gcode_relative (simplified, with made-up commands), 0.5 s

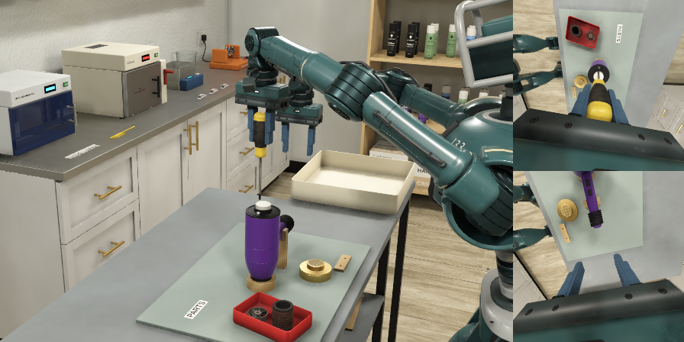R 508 -227 1116, 1 0 -100, 100 -8 1, 55. L 536 19 1213, -1 1 -100, 96 -27 -1, 29. Base. Camera 149 1352 1622, 27 -90 -33, -96 -29 2

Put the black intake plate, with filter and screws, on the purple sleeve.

T1 G91 G1 X-5.7 Y-45.8 Z-4.5
T2 G91 G1 X0.8 Y-0.9 Z-3.8 A0.0 B0.0 C0.0 S1.0
